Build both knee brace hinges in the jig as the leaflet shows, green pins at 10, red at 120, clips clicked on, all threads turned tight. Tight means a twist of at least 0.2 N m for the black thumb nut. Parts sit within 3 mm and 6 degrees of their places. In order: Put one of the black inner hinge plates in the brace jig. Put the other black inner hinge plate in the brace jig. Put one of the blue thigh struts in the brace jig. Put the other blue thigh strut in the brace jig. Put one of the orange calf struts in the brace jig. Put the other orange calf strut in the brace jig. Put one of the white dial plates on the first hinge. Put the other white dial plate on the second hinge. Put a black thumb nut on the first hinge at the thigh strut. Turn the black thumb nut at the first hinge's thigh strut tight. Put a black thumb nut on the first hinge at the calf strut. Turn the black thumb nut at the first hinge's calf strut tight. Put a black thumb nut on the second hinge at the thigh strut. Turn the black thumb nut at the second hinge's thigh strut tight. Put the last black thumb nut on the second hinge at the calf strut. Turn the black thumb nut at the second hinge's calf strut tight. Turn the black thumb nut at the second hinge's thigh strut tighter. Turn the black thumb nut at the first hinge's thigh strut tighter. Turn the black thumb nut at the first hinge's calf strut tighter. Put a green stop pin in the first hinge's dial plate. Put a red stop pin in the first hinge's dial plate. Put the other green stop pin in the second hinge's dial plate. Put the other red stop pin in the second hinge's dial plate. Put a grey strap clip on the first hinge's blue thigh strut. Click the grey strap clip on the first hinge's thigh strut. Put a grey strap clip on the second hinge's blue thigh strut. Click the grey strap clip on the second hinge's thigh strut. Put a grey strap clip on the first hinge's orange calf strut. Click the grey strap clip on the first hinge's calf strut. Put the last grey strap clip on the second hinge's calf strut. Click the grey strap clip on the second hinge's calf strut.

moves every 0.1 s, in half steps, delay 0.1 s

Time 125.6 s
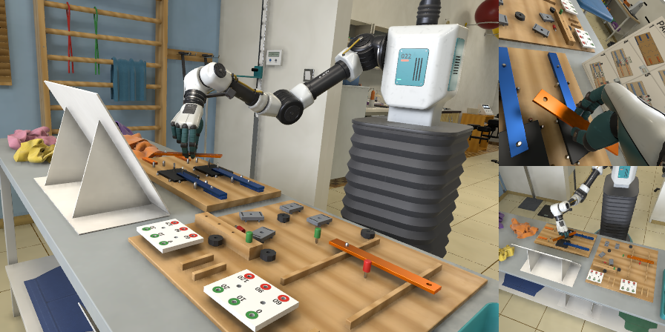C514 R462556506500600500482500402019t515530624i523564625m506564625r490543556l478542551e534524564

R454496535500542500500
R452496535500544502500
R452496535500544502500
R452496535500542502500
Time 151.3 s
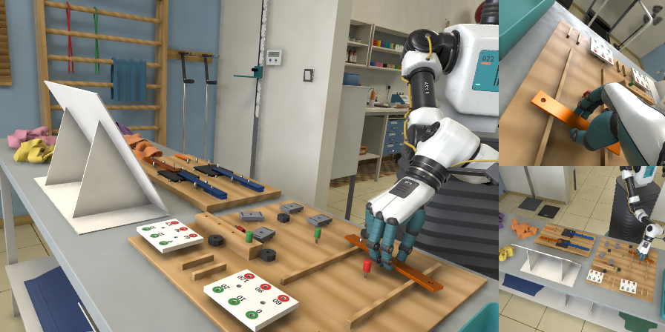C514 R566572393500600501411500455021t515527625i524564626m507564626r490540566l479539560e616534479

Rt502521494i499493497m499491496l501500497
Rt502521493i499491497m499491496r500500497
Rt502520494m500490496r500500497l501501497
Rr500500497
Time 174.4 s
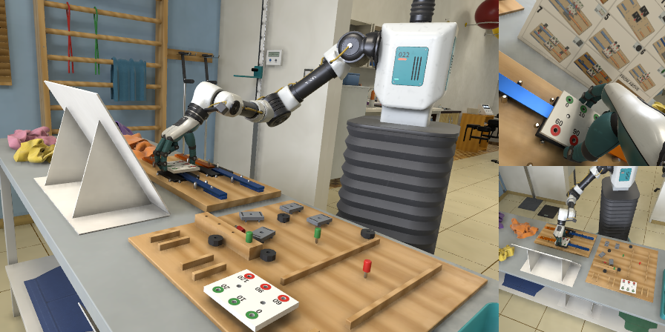C514 R454565503499600498422498438075t515500624i524590625m506590625r490543556l478542551e526528580

R504504499
R504508499
R502506502
R502504502
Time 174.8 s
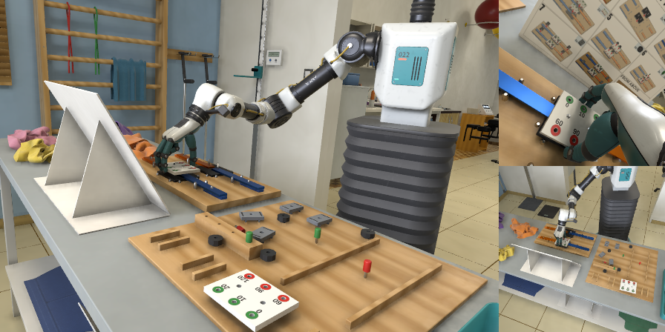C514 R454567503498600499422497437075t515500624i524590625m506590625r490543556l478542551e527530579

R502504502
hold
R502498500
hold
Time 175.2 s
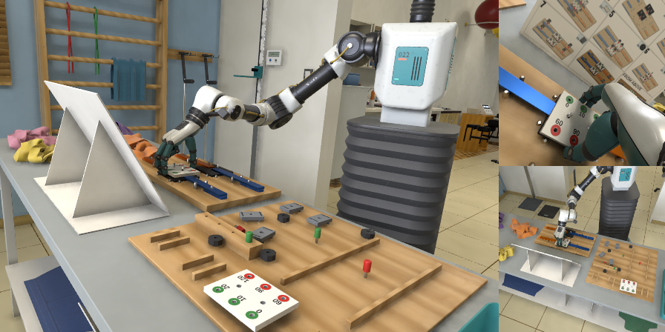C514 R454568503498600499422497437075t515500624i524590625m506590625r490543556l478542551e527530579

hold
Rt500510501i499495501m500496500
Rt501500500i500500501m500499500
Rt500498500i500502500m500502500
Rt500496500i500504499m500504500
Rt500494500i500509499m500508500r500499502l500499501
Rr500498506l501497503
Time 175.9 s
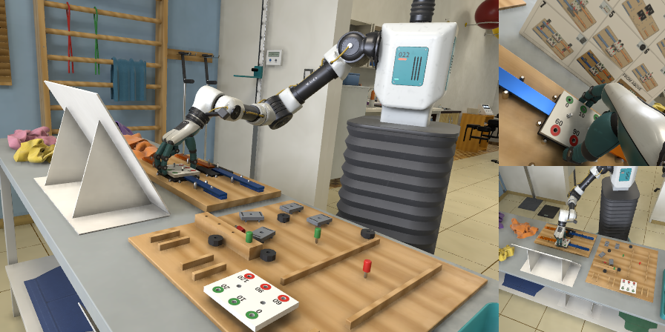C514 R454568503498600499422497437081t515497624i524592625m506593625r490543556l478542551e527530579

Rt500499500i500504500r500499504l500499504
Rt500502501m500501500r500497504l500499503
R502494500i500499501r500499505l501499505
R502488500t500501500
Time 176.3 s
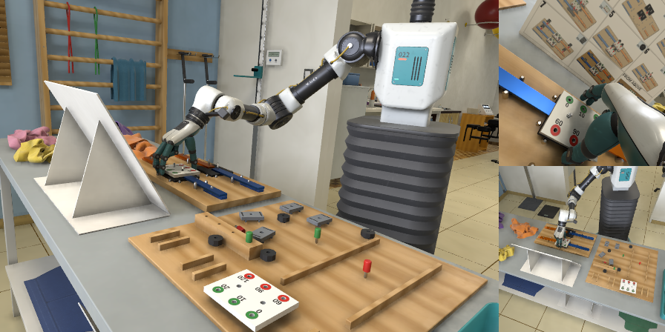C514 R454568503498600499422497437091t515493624i524600625m506599625r490541561l478540554e527530579

R502476500t500500499i500501501m500501500r500501503l501500504
R502462502i500501500
R504452501t500499500r500500501l500500501
R504448499
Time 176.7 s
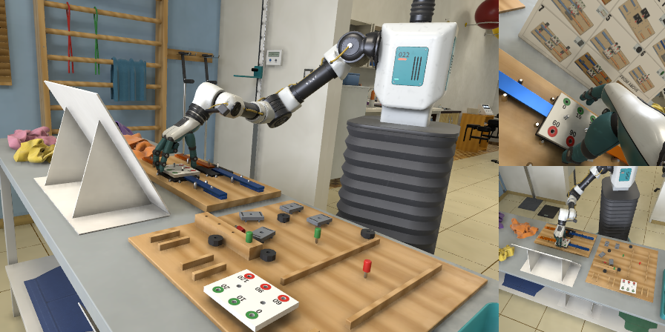C514 R454564503497600499422497437091t515494624i524600626m506600625r490540565l479539559e526528580

R502458500
R502474500
hold
hold
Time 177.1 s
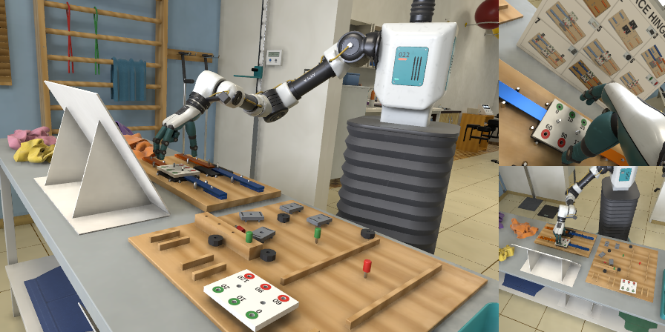C514 R454557503497600499422497437091t515494625i524600626m506600625r490540566l479539560e523525582

hold
B502502503
B509510513
B519521527
B528532541
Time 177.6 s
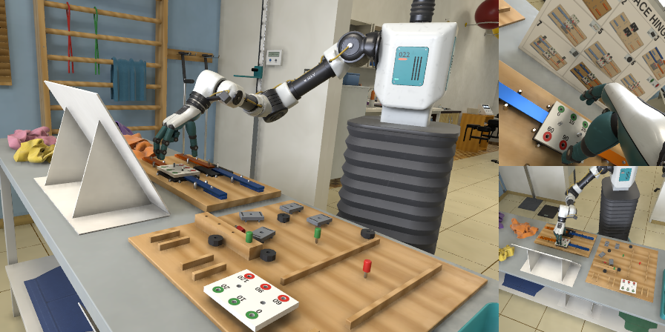C514 R455557500498600498423497436091t515494625i524600626m506600625r490540566l479539560e523525578

B535540551
B540546558
B542548561
B540547560
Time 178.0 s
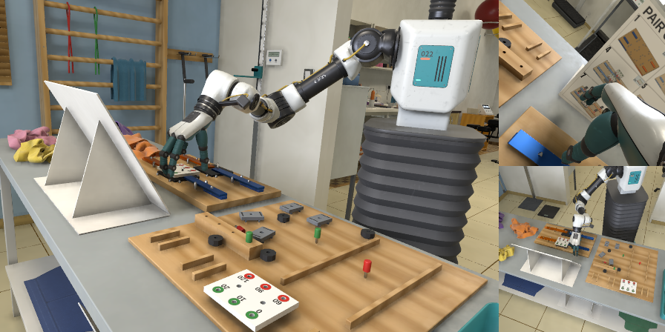C514 R470557456498600499433497426091t515494625i524600626m506600625r490540566l479539560e526525544

B536542554
B531536546
B523526535
B513515521
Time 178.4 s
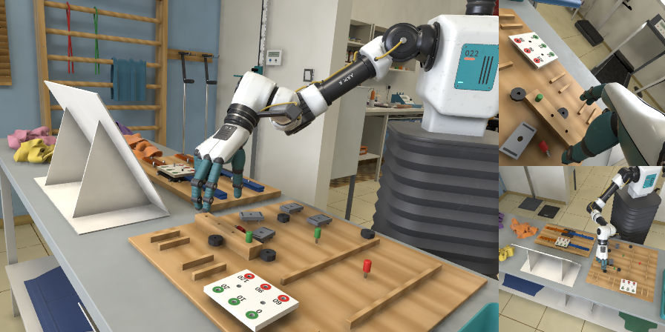C514 R493557410498600499445498416091t515494625i524600626m506600625r490540566l479539560e535524507

hold
hold
hold
hold
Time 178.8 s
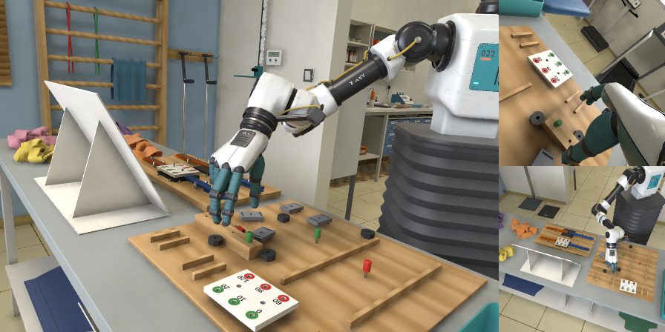C514 R499557402498600498448497415091t515494625i524600626m506600625r490540566l479539560e538524499

hold
hold
hold
hold
